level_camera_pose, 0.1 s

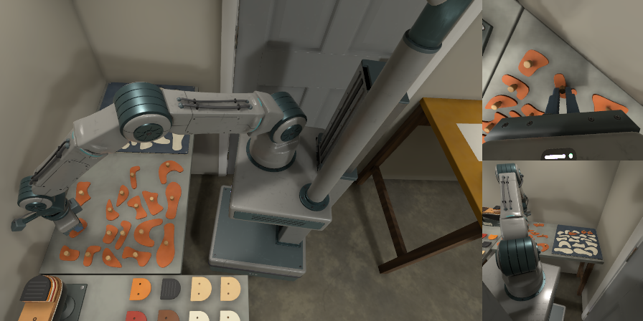R -434 860 295, 0 100 0, -68 0 73, 11. Base. Camera 1687, 7 84 54, 100 -8 0
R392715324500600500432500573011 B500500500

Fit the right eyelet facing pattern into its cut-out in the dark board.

R392713324500600500432500573000
